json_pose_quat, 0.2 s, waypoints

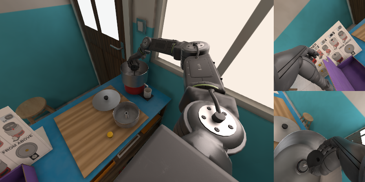R 568 -523 212, 0 0 -100, 93 36 0, 47, tips 13 8 105, 18 67 105, 4 68 105, -11 62 102, -23 63 92. L 451 346 364, 0 0 -100, -100 0 0, 81, tips 13 10 103, 18 -89 104, 3 -90 105, -11 -90 102, -24 -88 86. Base. Head -47 47. Camera 108 -59 665, 46 -50 -73, -73 -68 0
{"right": {"position": [0.568, -0.523, 0.212], "rotation": [0.002, -0.568, -0.823, 0.000], "gripper": 0.047, "thumb": [0.013, 0.008, 0.105], "index": [0.018, 0.067, 0.105], "middle": [0.004, 0.068, 0.105], "ring": [-0.011, 0.062, 0.102], "little": [-0.023, 0.063, 0.092]}, "left": {"position": [0.451, 0.346, 0.364], "rotation": [0.001, 0.707, -0.707, -0.001], "gripper": 0.081, "thumb": [0.013, 0.010, 0.103], "index": [0.018, -0.089, 0.104], "middle": [0.003, -0.090, 0.105], "ring": [-0.011, -0.090, 0.102], "little": [-0.024, -0.088, 0.086]}, "base": [0.000, 0.000, 0.000], "head": [-0.821, 0.820]}

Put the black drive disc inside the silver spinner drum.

{"right": {"position": [0.568, -0.523, 0.206], "rotation": [0.001, -0.572, -0.820, 0.000], "gripper": 0.032, "thumb": [0.013, 0.022, 0.104], "index": [0.017, 0.058, 0.105], "middle": [0.003, 0.063, 0.104], "ring": [-0.011, 0.061, 0.102]}, "left": {"rotation": [0.001, 0.707, -0.707, 0.000]}, "base": [0.000, 0.000, 0.001], "head": [-0.814, 0.820]}
